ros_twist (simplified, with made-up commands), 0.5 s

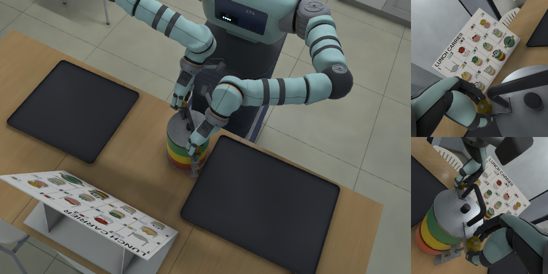R 518 -35 183, 0 0 -100, 99 -16 0, 26, tips 12 20 105, 20 59 105, 6 58 105. L 641 70 185, 0 0 -100, -96 27 0, 27, tips 13 -20 105, 20 -59 106, 5 -60 105. Base. Camera 1118 222 1125, -48 -13 -87, -40 91 8

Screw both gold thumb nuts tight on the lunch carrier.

right_twist: {linear: {x: 0.000, y: -0.001, z: 0.000}, angular: {x: 0.00, y: 0.00, z: 0.00}}
right_gripper: {position: 0.004}
right_thumb: {thumb_x: 0.008, thumb_y: 0.058, thumb_z: -0.027}
right_index: {index_x: -0.003, index_y: -0.027, index_z: -0.011}
right_middle: {middle_x: -0.002, middle_y: -0.025, middle_z: -0.013}
left_twist: {linear: {x: 0.001, y: 0.001, z: 0.001}, angular: {x: 0.00, y: 0.00, z: 0.15}}
left_gripper: {position: 0.005}
left_thumb: {thumb_x: 0.004, thumb_y: -0.028, thumb_z: -0.010}
left_index: {index_x: -0.001, index_y: 0.013, index_z: -0.006}
left_middle: {middle_x: 0.000, middle_y: 0.016, middle_z: -0.006}
cmd_vel: {linear: {x: 0.000, y: 0.000}, angular: {z: 0.000}}
